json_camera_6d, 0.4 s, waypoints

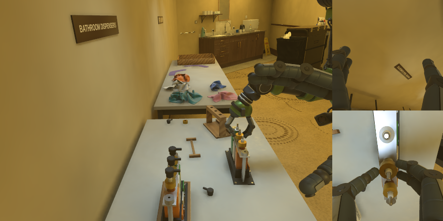R 317 101 996, 6 92 38, 100 -3 -9, 30, tips 0 -24 143, 12 22 146, -12 23 145. L 148 17 286, -97 21 -12, 24 91 -35, 126, tips 0 75 145, 12 -74 147, -12 -74 147. Base. Camera 653, -7 -93 -37
{"right": {"position": [0.317, 0.101, 0.996], "rotation": [0.074, -0.381, 0.922, 0.995, -0.032, -0.093], "gripper": 0.030, "thumb": [0.000, -0.024, 0.143], "index": [0.012, 0.022, 0.146], "middle": [-0.012, 0.023, 0.145]}, "left": {"position": [0.148, 0.017, 0.286], "rotation": [-0.038, 0.368, 0.929, 0.237, 0.907, -0.350], "gripper": 0.126, "thumb": [0.000, 0.075, 0.145], "index": [0.012, -0.074, 0.147], "middle": [-0.012, -0.074, 0.147]}, "base": [0.000, 0.000, 0.000]}

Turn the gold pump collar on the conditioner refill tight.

{"right": {"position": [0.318, 0.101, 0.998], "rotation": [0.447, -0.356, 0.821, 0.892, 0.111, -0.438], "gripper": 0.007, "thumb": [0.000, 0.009, 0.128], "index": [0.012, -0.005, 0.135], "middle": [-0.012, -0.004, 0.135]}, "left": {"position": [0.148, 0.018, 0.285], "rotation": [-0.037, 0.369, 0.929, 0.238, 0.906, -0.350], "gripper": 0.126, "thumb": [0.000, 0.075, 0.145], "index": [0.012, -0.074, 0.147], "middle": [-0.012, -0.074, 0.147]}, "base": [0.000, 0.000, 0.000]}
